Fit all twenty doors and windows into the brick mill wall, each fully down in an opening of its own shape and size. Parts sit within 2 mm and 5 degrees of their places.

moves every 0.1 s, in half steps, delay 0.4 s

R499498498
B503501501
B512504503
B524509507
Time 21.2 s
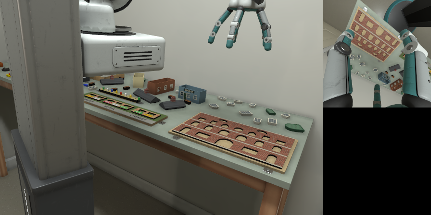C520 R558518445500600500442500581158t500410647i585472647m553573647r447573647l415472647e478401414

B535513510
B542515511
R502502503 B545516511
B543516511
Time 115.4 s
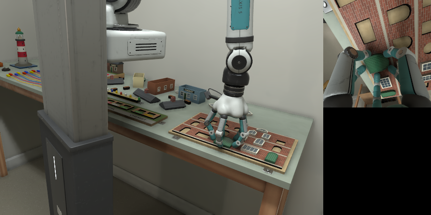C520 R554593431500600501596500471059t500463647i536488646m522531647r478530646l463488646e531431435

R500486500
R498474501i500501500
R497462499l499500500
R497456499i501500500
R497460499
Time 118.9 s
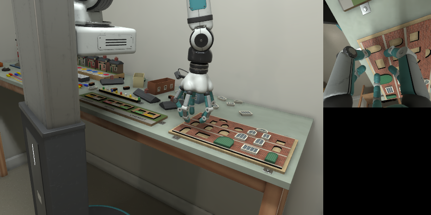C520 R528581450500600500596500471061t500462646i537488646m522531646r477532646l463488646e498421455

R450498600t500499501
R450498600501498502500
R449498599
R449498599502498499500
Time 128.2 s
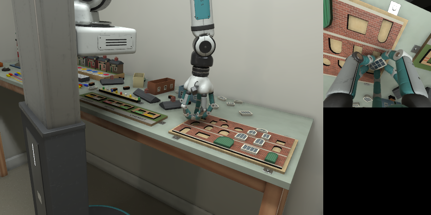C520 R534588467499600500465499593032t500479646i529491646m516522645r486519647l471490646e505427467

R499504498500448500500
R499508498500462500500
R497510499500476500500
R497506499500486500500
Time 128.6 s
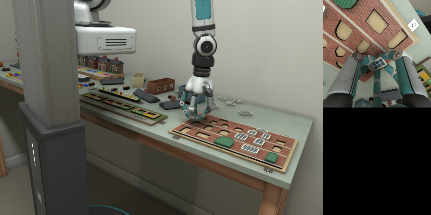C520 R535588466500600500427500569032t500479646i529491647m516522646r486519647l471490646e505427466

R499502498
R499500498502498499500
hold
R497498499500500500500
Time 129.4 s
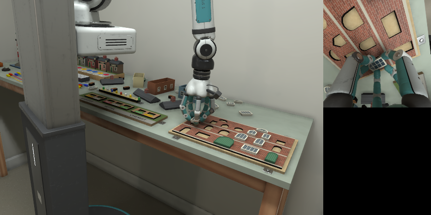C520 R535590466500600500411500546032t500479646i529491647m516522646r486519647l471490646e507429466

R497500499
R496498501
hold
R497498499
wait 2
R499504498500504500500
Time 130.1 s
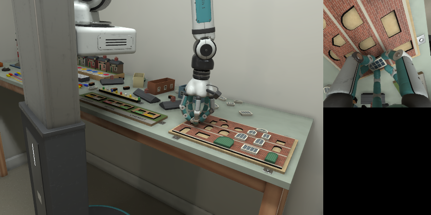C520 R534590466500600500411500546032t500479646i529491647m516522646r486519647l471490646e507429466

R496508498500508500500t500502499i496499499m500499500r501496498l503502499
R496510498t500501500i499500500r500499500l501501500
R499508498t500499500i501500500m500501500r500501500l499500500
R500506500500502500500m500501500r499501500
R500504500i501500500m501501500l499499500
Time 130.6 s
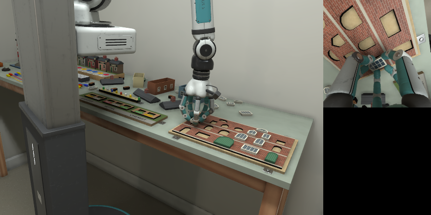C520 R534591466500600500412500548032t500479646i529491647m516522646r486519647l471490646e507429466

Rt500499500m501501500r499501500l499499500
R497500499t500497500i503499500m502503500r498502500l497499500
Rt500491500i507497500m504506500r494507500l494498500
Rt500489500i510496500m505506501r494508500l494498500
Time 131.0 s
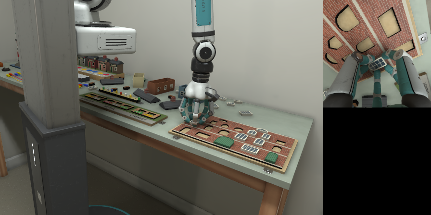C520 R534593466500600500414500550034t500478646i530490647m516523646r486520647l470490646e509431466

Ri509497500m503504501r494508500l494498500
Ri507498500r496506500l495499500
R499498498m499500500l496499500
R497492499i502499500r500500501
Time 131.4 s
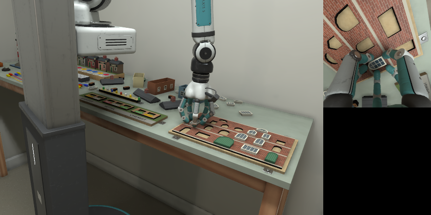C520 R534593466500600500414500550044t500472646i533489647m519527646r483523646l466489646e509431466

R493486505t500498500i499500500m501500500r500499500l500500501
R480478521500496500500i496501500m501500500l504501500
R466474538500494500500
R449476560500492500500i496502500l504501500
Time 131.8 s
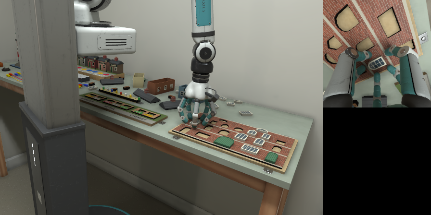C520 R534593466499600500414500550056t500466646i541487647m521529647r478530647l461487646e509431466

R435484574502490499500i499500500m499499500r501499500l501501500
R428488582502488499500t500503500i496501499m497496499r503496499l504502499
R426490583500488500500t500500501i497501500m500501500r500501500l501501500
R427490585500488500500t500499500i498501500m501501500
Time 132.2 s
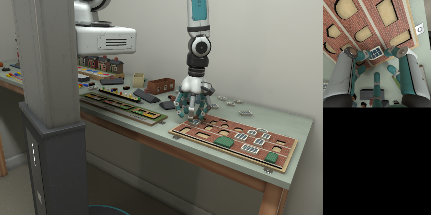C520 R529588472500600500412500548056t500464646i538488646m521529647r478529647l464488647e505427469

R427490585500488500500
R426490583500488500500
R428492582500488500500
R426494583500488500500
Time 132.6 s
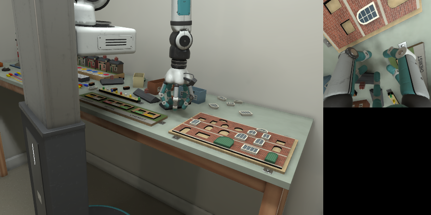C520 R514586490500600500408500540054t500465647i535489646m520528646r480528646l466489646e499423483

R426494583500490500500
R422494576500490500500
R415496571500488500500
R411498564501488502500
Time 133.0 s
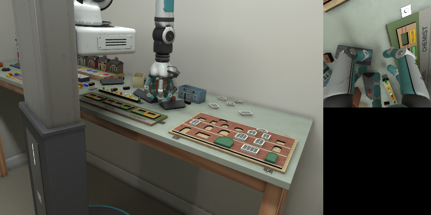C520 R499584508500600500405500532057t500463646i535489646m521529647r479529646l466489647e489421498

R407500559503488501500
R405502556503488501500
R405504556500488500500
R405504559500488500500
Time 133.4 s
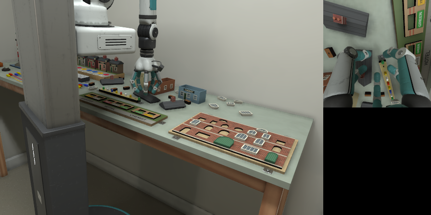C520 R481583524500600499403500523057t500463646i535489646m521529647r479529646l466489647e475420511

R405504559500488500500
R404504555500488500500
R404506555501490502500
R403506557501488502500
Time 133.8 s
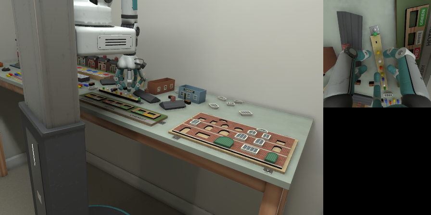C520 R461584537500600500401500515057t500463646i535489646m521529647r479529646l466489647e459421521

R403506557501488502500
R405508556501488502500
R408512554501490502500
R420516546501490502500
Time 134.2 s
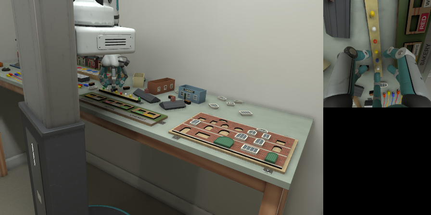C520 R440586549501600500400501506057t500463646i535489646m521529647r479529646l466489647e442423527

R436516537501492502500
R460514523
R481508511501498502500
R494504502
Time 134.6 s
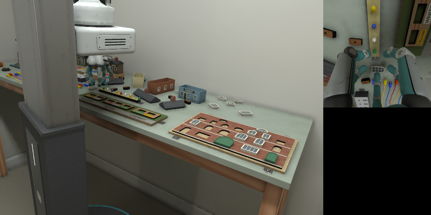C520 R420588561501600500400501498057t500463646i535489646m521529647r479529646l466489647e428427530

hold
R502498499
hold
hold
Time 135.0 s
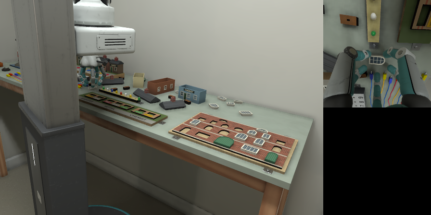C520 R413591566500600500400500495057t500463646i535489646m521529647r479529646l466489647e422432533

hold
hold
R503498498
hold
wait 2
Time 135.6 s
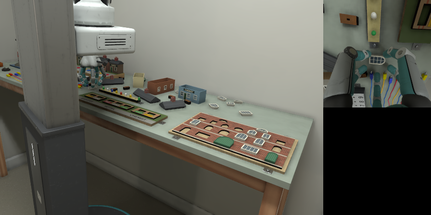C520 R413591566500600500400500495057t500463646i535489646m521529647r479529646l466489647e422432533

R501508497
R502516496
R502518499
R502514499t500501500i499500500m499499500r501499500l502500500
R501510497t500504500i496501500m497496500r503496500l505501500
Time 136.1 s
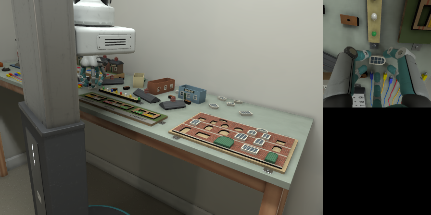C520 R413591566500600500400500495057t500463646i535489646m521529647r479529646l466489647e422432533

R501504497t500504500
Rt500504500i496501500m497496500r503496500l505502500
Rt500504500i496501500m497496500r503496500l505502500
Rt500504500i496501500m497496500r503496500l505502500
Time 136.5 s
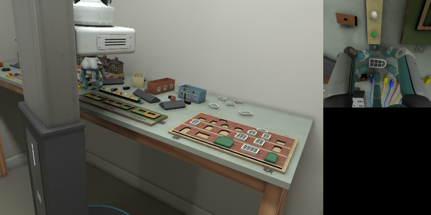C520 R413594566500600500400500495057t500463646i535489646m521529647r479529646l466489647e422435535

Rt500504500i496502500m499500500r503496500l500500499
Rt500504500i496502500m500501499r503496500l499500499
Rt500499500i496501500r503496500
Ri496501500r503496500
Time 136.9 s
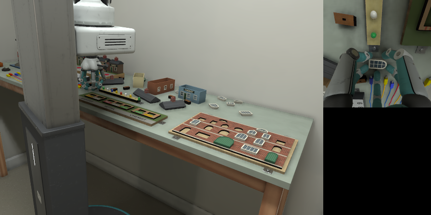C520 R413595566500600500400500495046t500469646i530490646m519525647r482525647l471490647e422435535

Ri496501500r503496500
Ri496501500r503496500
Ri499500500r503496500
Rt500503499i496501498m497497499r503496498l504501499
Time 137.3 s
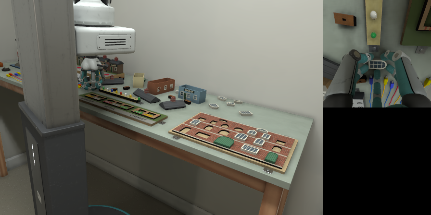C520 R413595566500600500400500495040t500472647i525492646m519525647r485520647l470490647e422435535

Rt500504499i495502498m497496499r503496497l505502499
R501496497
R503490498
R512478492500504500500
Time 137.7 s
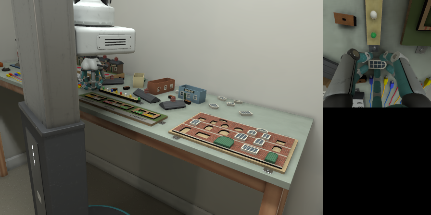C520 R413595566500600500400500495039t500470647i523492647m519525646r488517648l470490647e422435535

R526464482500510500500l504501498
R547458470500520500500
R572464457500528500500
R587474447500534500500
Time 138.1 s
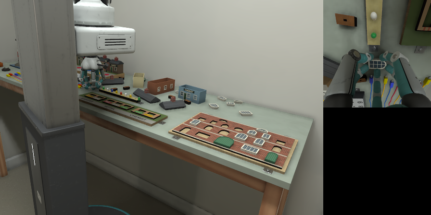C520 R414594565500600500400500495036t500473646i522492647m518524646r488516647l471491647e422435535

R592486443500538500500
R594494442499538498500
R597496443499538498500
R595496441500538500500
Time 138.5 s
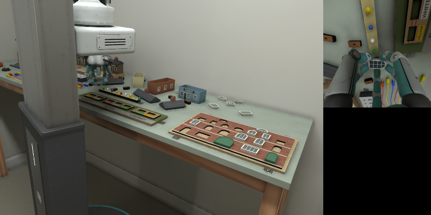C520 R425586558500600500401500511036t500473646i522492647m518524646r488516647l471490646e429427530

R595496441500540500500
R595498441499540498500
R595498441499538498500i496503497m497498498
R595498441500538500500l503502499
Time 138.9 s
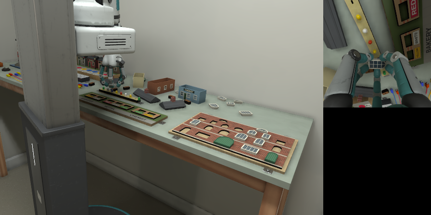C520 R446585546500600500408500539036t500473646i522492647m518524646r488516647l471490646e443423527

R595496441500538500500
R593496441500538500500m498497499
R590496437500538500500r503497498
R587496432500540500500i496502499
